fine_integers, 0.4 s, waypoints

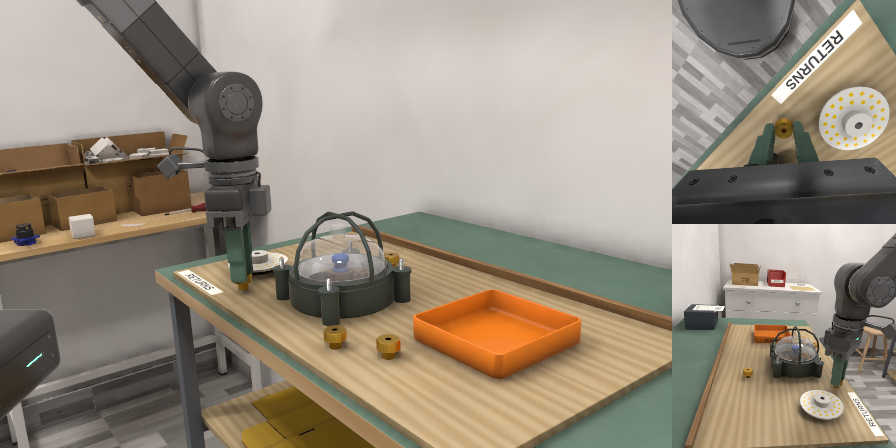R 412 178 41, 0 0 -100, 3 100 0, 24. Camera 616 -608 298, -9 97 -24, 100 8 -5
41238,17803,4139,453,31380,-6,2351

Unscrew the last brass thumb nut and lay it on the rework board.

41248,17809,3592,453,31377,22,3552
